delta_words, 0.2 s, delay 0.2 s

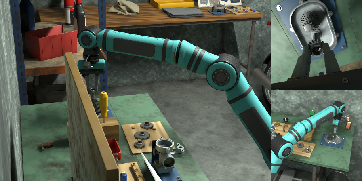R -181 749 1775, 0 100 0, -100 0 -10, 24. Base. Camera 1730, 0 39 92, 100 0 0

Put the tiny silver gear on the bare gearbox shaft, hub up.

R down 24 close 24
